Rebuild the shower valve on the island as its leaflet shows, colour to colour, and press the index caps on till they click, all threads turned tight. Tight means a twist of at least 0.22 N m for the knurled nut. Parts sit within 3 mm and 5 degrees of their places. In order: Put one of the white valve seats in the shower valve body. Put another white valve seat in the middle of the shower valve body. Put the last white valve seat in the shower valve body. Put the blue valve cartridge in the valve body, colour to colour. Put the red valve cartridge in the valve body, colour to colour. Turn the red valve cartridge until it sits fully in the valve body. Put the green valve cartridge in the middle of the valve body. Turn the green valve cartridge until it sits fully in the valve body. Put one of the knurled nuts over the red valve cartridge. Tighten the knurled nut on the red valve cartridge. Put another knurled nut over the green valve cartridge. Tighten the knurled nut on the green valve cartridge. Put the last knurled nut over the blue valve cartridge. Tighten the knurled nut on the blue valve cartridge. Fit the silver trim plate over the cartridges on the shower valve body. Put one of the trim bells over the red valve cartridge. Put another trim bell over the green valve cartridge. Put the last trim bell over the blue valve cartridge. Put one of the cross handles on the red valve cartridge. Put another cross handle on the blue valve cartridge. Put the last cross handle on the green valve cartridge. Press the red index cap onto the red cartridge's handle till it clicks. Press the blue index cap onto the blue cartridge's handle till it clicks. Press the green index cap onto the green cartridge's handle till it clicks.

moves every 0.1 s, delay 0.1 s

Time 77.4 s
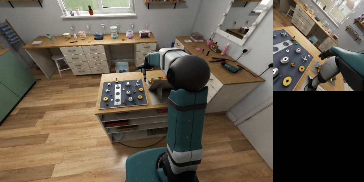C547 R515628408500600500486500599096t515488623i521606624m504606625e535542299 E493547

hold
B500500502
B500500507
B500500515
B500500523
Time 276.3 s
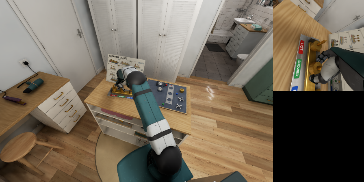C546 R464679426528595490437526573050t515514624i524580625m506580625e499582345 E479546

hold
hold
hold
hold
R500502504500502501500
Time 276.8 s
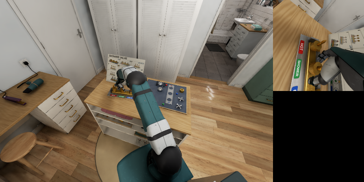C546 R464679426528595490437526573065t515507624i524587625m506587625e499582345 E479546

R501502506501507504500
R502501508502513507500
R503501510503519510500
R503501511503521512500
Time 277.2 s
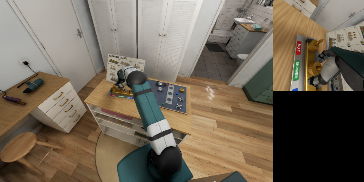C546 R464679428517598489450518585066t515507624i524587625m506587625e500581345 E479546

R503501509503517510500
R499501507502510507500
R491502504
R484502503500499501500
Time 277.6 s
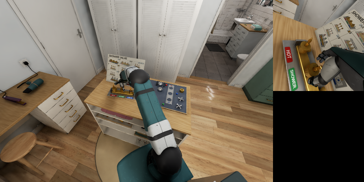C546 R464678430504599490464511593067t514506624i524587625m506587625e501580345 E479546

R483502504500497500500t502502500
R484502507
R486501510t503507501
R489501513500499500500t501509501
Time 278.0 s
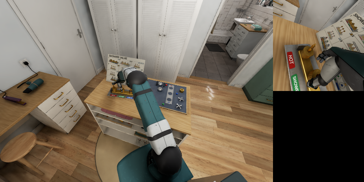C546 R458679431504599490461511592072t516500624i524587625m506587625e498583345 E479546

R492502516t499510501
R495502518t496510500
R498502519500500500500t494509500
R503502518500501500500t492506499
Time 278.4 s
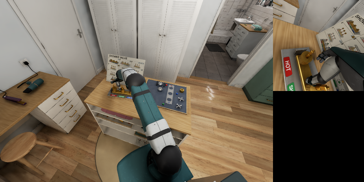C546 R455679436504599490461511592065t522507625i524587625m506587625e498589348 E479546

R508502517500501500500t491504499
R512503513500501499500t491500499
R514502508500501500500t494497500
R513502502500502500500t497495500
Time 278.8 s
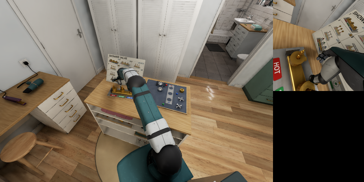C546 R460679441504599490464511593059t513513624i524587625m506587625e500592349 E479546

R512502497t501494501
R512502494500501500500t503493500
R513502491500501500500t503492500
R510502489500501500500t504491500
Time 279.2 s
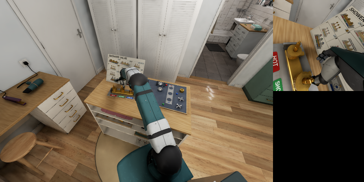C546 R465679438504599490466511593061t512511624i524587625m506587625e502585347 E479546

R504502487500500500500t504493500
R497502486500499500500t502499500
R490502486499498500500t500502500
R489501490499498500500
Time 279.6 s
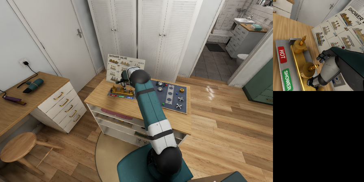C546 R467679431503599491466510593069t516504624i524587625m506587625e502579345 E479546

R493502496
Rt500501500
hold
hold
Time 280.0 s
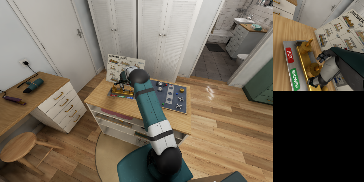C546 R464679429504599490464511593067t515506624i524587625m506587625e501578344 E479546

R498501502499494496500t500506500i500495500m500495500
R497501500498489493500
R496502498497483490500m500495500
R495503497496479488500t500500501i501500500m500499500
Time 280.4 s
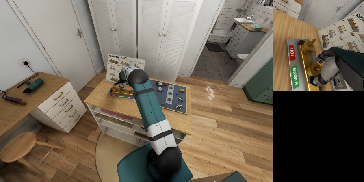C546 R464679427518598489448519584057t515511624i524583625m506582625e500580344 E479546

R496502498497481490500t500504500i500498500m500498500
R497502499497486493500t500503500i500497500m500497500
R498501501498493496500t500504500i499498500m500498500
Rt500499500m501500500
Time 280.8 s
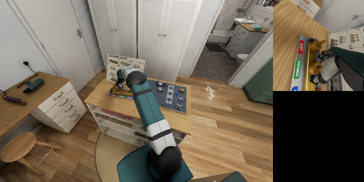C546 R464679426529595490437526573051t515514625i524580625m506580625e499582345 E479546

Rt500505500i500497500m500498500
Rt500500499i501500500m500500501
Rt500505500i500497500m500497500
Rt500498500i500501500m501500500
Ri500500499m500500499
Ri500501500m500501500
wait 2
Rt500505500i500495500m500495500
hold
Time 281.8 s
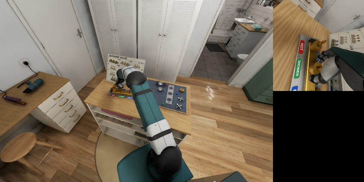C546 R464679426528595490437526573050t515514624i524579625m507579625e499582345 E479546

Rt500505500i500495500m500495500
Rt500504500i500495500m500495500
Rt500504500i500495500m500495500
Rt500499500i500495500m500495500
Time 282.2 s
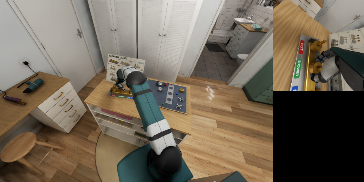C546 R464679426528595490437526573038t515519625i524572626m507571626e499582345 E479546

Rt500503499i500498499m500499499
Rt501513497i499494498m500495498
Rt501523495i499491498m499492497
Rt502524494i499489498m499490497
R499501503499505502500i499488498m499489497
R500501504497513504500
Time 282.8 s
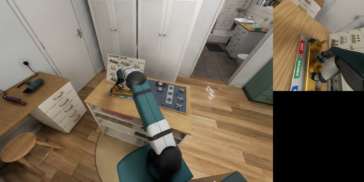C546 R464679426528596490438526574035t515521624i524571625m506571625e499582345 E479546

R501501505495519506500t502523494
R502501505495522507500
R502502505496522507500
R502501504496522508500
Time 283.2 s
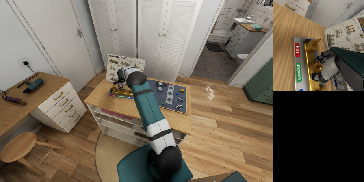C546 R464679426514597478459526587034t513521624i524570625m506570625e500583346 E479546

R503501504497522508500
R503502504497522508500t506523494
R503502503498522508500
R503502503499522509500
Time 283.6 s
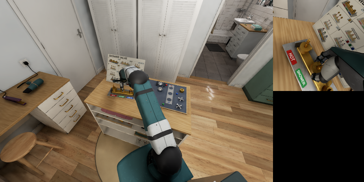C546 R464679426490596473490526596033t512521624i525569625m506570625e502581345 E479546

R503502502499521509500
R502502501500521510500t508524494m500490497
R502502501501521511500
R503503501501521511500
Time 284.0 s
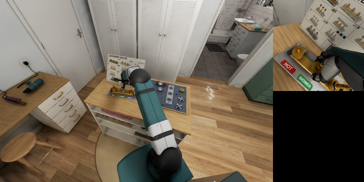C546 R464679426471594480513525596033t510522624i525569625m506571625e503577343 E479546

R503503501502520512500t511523494i497490497
R502503500503520513500
R501503500502515510500t513523494
R500503502501507505500
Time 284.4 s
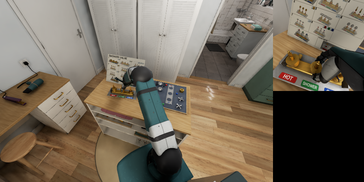C546 R465679426451587495535525590033t510522624i524569625m506571625e504573342 E479546

hold
R499503503499501500500t515523494m499489496
hold
Rt508512498i499494499m500494499
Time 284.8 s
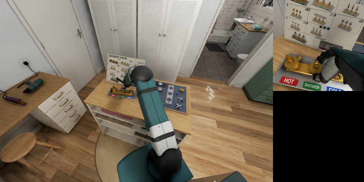C546 R465679426448586498538525589033t510522624i524569625m506571625e504573342 E479546

R498503503t499500500i500499500m500500501
Rt500498500i500502500m500502500
Rt500496500i500504500m500504500
R499496502t503491500i500511500m500510500
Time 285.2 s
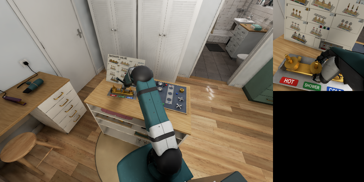C546 R465679426448586497538526589038t509519624i524572625m506573625e505573342 E479546

R499484502t505491500m500511500
R506471501500500499500t505495501m500506500
R519461499501500498500m500501500
R535467497501500496500
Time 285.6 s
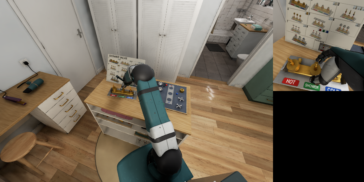C546 R469667426449586498539525589055t514512624i524581626m506582625e508565337 E479546

R550484495502500495500t501501500m500499500
R558499494502500494500
R560504493502501493500
R561504493501501493500
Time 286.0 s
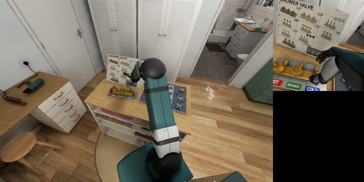C546 R491663423455590501540519589054t515513624i524581625m506581625e518558332 E479546

R561504494501501493500
R561505496501502492500
R561505497501502492500
R561504499500502492500
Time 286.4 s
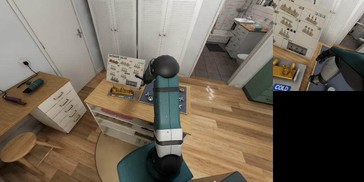C546 R522664420466594504544512589054t515513624i524581625m506581625e529555330 E479546

R560504502500502492500
R560505504500503492500
R560505506499503492500
R559504508499502492500
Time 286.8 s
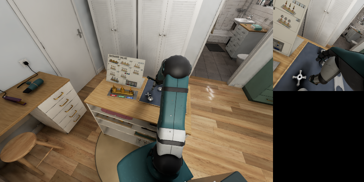C546 R551666421476597505548507587054t515513624i524581625m506581625e539557331 E479546

R558505509499502492500
R557505511499501492500
R557505513498501492500
R557505514498501492500
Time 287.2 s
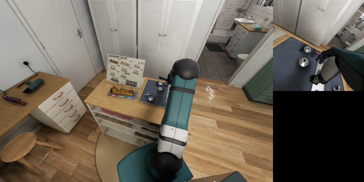C546 R578667424486599503549504587054t515513624i524581625m506581625e550563334 E479546

R557504515498500492500
R555504516498500492500
R553505517498500492500
R545504515498499493500
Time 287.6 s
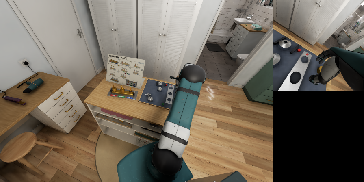C546 R602668428495600501549502587054t515513624i524581625m506581625e561573338 E479546

R533503513498500495500
R518502510499500496500
R503502508
hold
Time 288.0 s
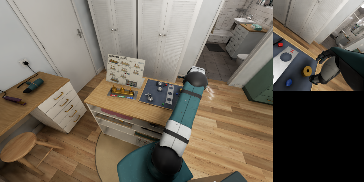C546 R617669431500600499547501588054t515513624i524581625m506581625e566580340 E479546

hold
hold
hold
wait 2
R491512507
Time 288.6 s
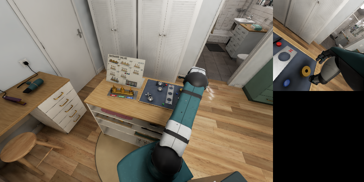C546 R617669431500600499547500588054t515513624i524581625m506581625e566580340 E479546

R490524508
R489531509
R490532509
R491527508500500499500
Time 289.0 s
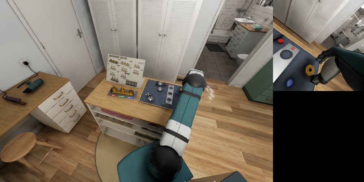C546 R616681432500600499547501588054t515513624i524581625m506581625e567586342 E479546

R492520506
R493511506
R493504506
hold
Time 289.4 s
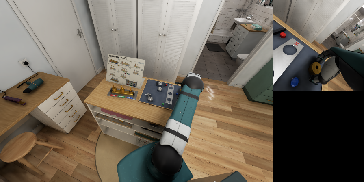C546 R616686432500600500547500588054t515513624i524581625m506581625e568589343 E479546

hold
Rt500505500i500495500m500495500
hold
Ri500495500m500495500
Rt500504500i500495500m500495500
Rt500504500i500494500m500495500
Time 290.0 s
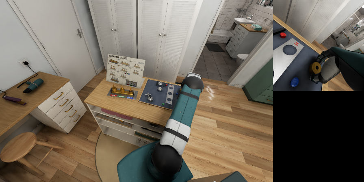C546 R616686432500600500547500588044t515517624i524576626m506576625e568589343 E479546

Rt500504500i500494500m500495500
Rt500504500i500494500m500495500
Rt500499500i500494500m500495500
Rt500501500i499498500m501500500
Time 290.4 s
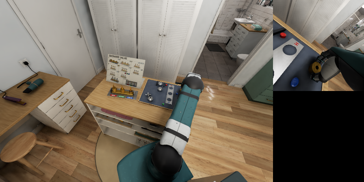C546 R616686432500600500547500588035t515520625i525569626m506570625e568589343 E479546

Rt501507499i499497499m500499499
Rt501514498i499496499m500498499
Rt501516497i499494498m500495498
R493495506t501514497
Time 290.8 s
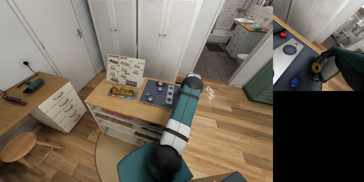C546 R616686432500600500547500588034t515521625i524569626m506570625e568589343 E479546

R492483506t501514497i499492498m500493498
R480473505499499499500
R460471504499496499500
R443476503499494499500
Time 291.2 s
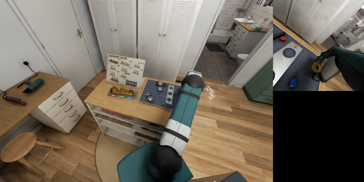C546 R612677432500600500545500589033t515522624i524570625m507570625e563580341 E479546

R433484502499492499500
R428490502499491499500
R426491501499491500500
R426492501499491500500
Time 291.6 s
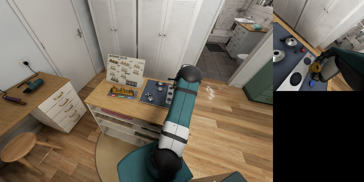C546 R583669430501600500531500595033t515522624i524569625m507570625e551567338 E479546

R425492501499490500500
R426492501499490500500
R425491500499489500500
R425491500499489500500
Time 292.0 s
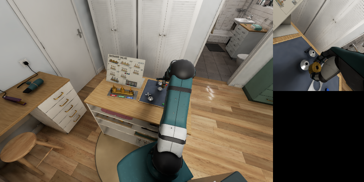C546 R558665428501600500517500598033t515522624i524569625m507570625e539560335 E479546

R425491500500489500500
R425492499500488500500
R426492498499488500500
R426491498499488500500
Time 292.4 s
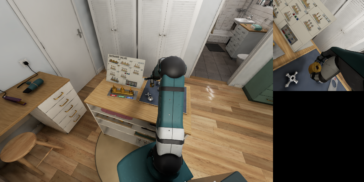C546 R526660426501600500497500600033t515522624i524569625m507570625e528556332 E479546

R427491498500488500500
R428492498500489500500
R430491498500489500500
R439493498500490500500
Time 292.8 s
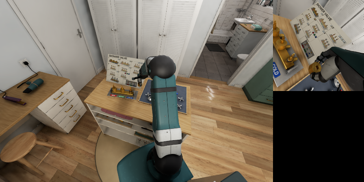C546 R500657425501600500481500598033t515522624i524569625m507570625e518556330 E479546

R453495498500493500500
R469497500500496501500
hold
R494501501
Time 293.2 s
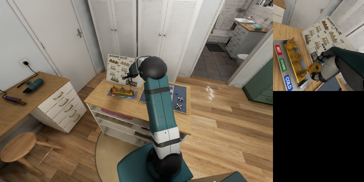C546 R484654423501600500472500596033t515522624i524569625m507570625e513556330 E479546

hold
hold
hold
hold
hold
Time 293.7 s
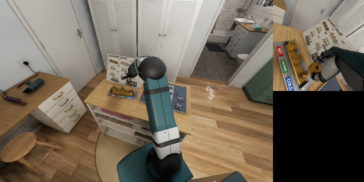C546 R484654423501600500472500596033t515522624i524569625m507570625e513556330 E479546

hold
hold
hold
hold
R497501501
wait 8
R501510500
R503519498500500499500
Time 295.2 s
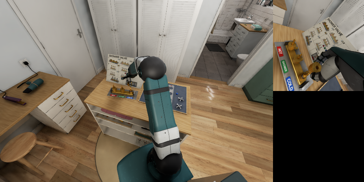C546 R484656423501600500472500596033t515522624i524569625m507570625e513556330 E479546

R502523499
R500523500
R498523502
R498524502
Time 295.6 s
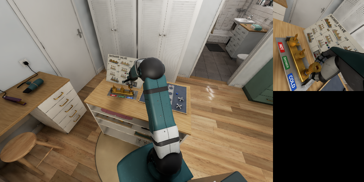C546 R485664422501600500472500596033t515522624i524569625m507570625e512560333 E479546

R498525502
R499524502
R499520502
R498514502
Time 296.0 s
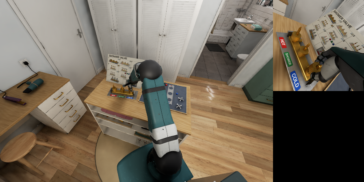C546 R485675422501600500472500596033t515522624i524569625m507570625e511565337 E479546

R498508501
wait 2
Rt500511498i499494499m500495499
Rt500504500i500498500m500498500
Rt500499500i500501500m500501500
Rt500497500i500503500m500503500
